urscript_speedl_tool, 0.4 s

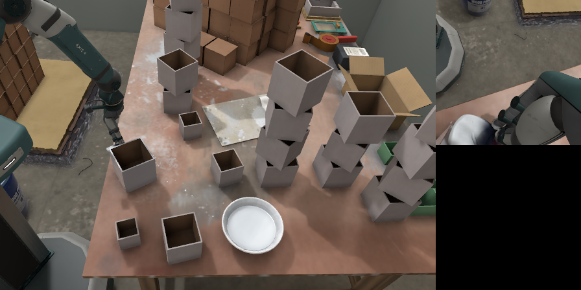R -276 855 761, 33 80 -51, -44 60 66, 0, tips 12 37 124, 23 45 124, 5 49 126. Base. Camera 1709, 6 74 67, 100 -8 0

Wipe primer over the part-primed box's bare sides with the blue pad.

speedl(in_tool([0.000, 0.005, 0.006, 0.00, 0.00, 0.00]), a=5)
rq_move(255)
set_thumb([0.000, 0.000, 0.000])
set_index([0.000, 0.000, 0.000])
set_middle([0.000, 0.000, 0.000])
set_base([0.000, 0.000, 0.000])
